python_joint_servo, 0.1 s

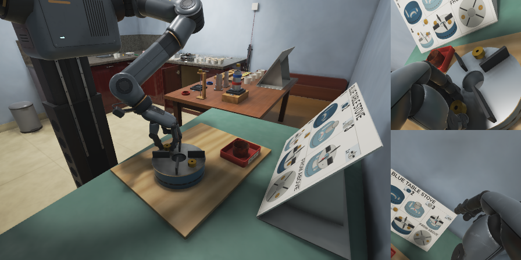R joints 111 35 -66 66 -103 90 -126, 597 69 558, 0 0 -100, 100 0 0, 96, tips 17 -13 122, 29 106 123, 6 107 125, -18 107 121. L joints 78 25 -111 110 45 -90 152, 447 -3 83, 1 1 -100, -81 -59 -1, 16, tips 18 -31 123, 25 -64 125, 6 -61 124, -13 -40 65. Torso joints 779. Camera 823 -386 424, -50 73 -47, 83 56 -1
right.servo_j([1.933, 0.617, -1.157, 1.157, -1.793, 1.565, -2.197])
right.gripper.move(0.096)
right.move_thumb(0.017, -0.013, 0.122)
right.move_index(0.029, 0.106, 0.123)
right.move_middle(0.006, 0.107, 0.125)
right.move_ring(-0.018, 0.107, 0.121)
left.servo_j([1.369, 0.429, -1.941, 1.919, 0.788, -1.570, 2.653])
left.gripper.move(0.016)
left.move_thumb(0.018, -0.031, 0.123)
left.move_index(0.025, -0.064, 0.125)
left.move_middle(0.006, -0.061, 0.124)
left.move_ring(-0.013, -0.040, 0.065)
torso.move(0.779)

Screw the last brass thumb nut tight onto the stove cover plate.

right.servo_j([1.930, 0.616, -1.158, 1.150, -1.793, 1.561, -2.202])
left.servo_j([1.450, 0.550, -2.104, 2.022, 0.482, -1.263, 2.373])
left.gripper.move(0.001)
left.move_thumb(0.017, -0.044, 0.119)
left.move_index(0.024, -0.053, 0.122)
left.move_middle(0.006, -0.057, 0.121)
left.move_ring(-0.013, -0.040, 0.062)
